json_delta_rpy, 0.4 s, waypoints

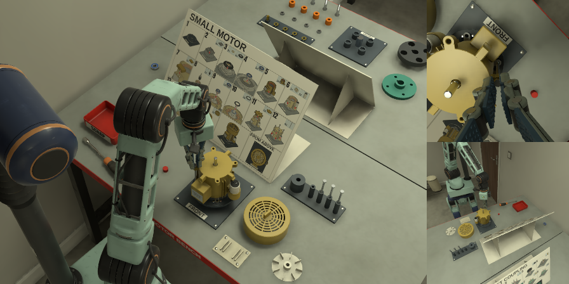R 415 182 179, 1 0 -100, -87 49 0, 9. Base. Camera -240 -492 1458, 46 42 -78, 69 -73 1

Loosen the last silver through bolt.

{"arm": {"position": {"x": 0.4, "y": -0.7, "z": 0.1}, "rotation": {"roll": 0.0, "pitch": 0.5, "yaw": 53.6}, "grip": 0.00}, "base": {"forward": 0.1, "left": 0.0, "turn_left": 0.0}}
